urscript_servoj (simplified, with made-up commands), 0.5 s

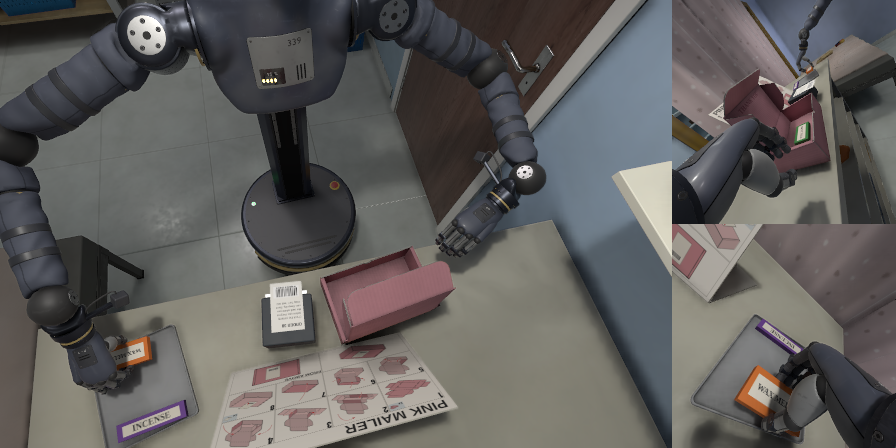R joints 49 71 -68 80 76 -34 6, 565 -487 884, 0 0 -100, 100 8 0, 48, tips 15 -4 124, 21 59 125, 4 59 125, -13 58 122, -28 90 109. L joints 15 59 -18 93 114 -62 -70, 491 296 944, 14 -35 -93, -35 86 -37, 25, tips 15 -27 124, 21 -67 125, 4 -67 125, -12 -67 121, -27 -69 109. Torso joints 759. Base. Camera 699 -70 1739, -37 14 -92, 27 96 4
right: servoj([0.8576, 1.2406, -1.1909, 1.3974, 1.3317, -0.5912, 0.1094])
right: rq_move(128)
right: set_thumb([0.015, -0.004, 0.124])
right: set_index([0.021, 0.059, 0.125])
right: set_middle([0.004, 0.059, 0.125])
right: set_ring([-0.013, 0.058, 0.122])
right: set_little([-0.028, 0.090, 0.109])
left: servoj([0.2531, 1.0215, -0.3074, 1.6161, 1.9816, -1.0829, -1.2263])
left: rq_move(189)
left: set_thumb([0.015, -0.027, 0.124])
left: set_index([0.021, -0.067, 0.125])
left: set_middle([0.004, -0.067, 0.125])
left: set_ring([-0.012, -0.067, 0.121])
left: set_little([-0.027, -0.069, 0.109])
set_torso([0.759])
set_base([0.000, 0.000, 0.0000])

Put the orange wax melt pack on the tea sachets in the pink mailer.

right: servoj([0.8932, 1.2793, -1.1672, 1.6218, 1.1385, -0.7118, 0.3775])
right: rq_move(168)
right: set_thumb([0.013, 0.009, 0.125])
right: set_index([0.021, 0.053, 0.123])
right: set_middle([0.004, 0.055, 0.123])
right: set_ring([-0.013, 0.056, 0.121])
right: set_little([-0.027, 0.090, 0.109])
left: servoj([0.2516, 1.0215, -0.3063, 1.6149, 1.9829, -1.0833, -1.2285])
left: set_ring([-0.012, -0.068, 0.121])
left: set_little([-0.027, -0.070, 0.109])
set_base([0.000, 0.000, -0.0002])
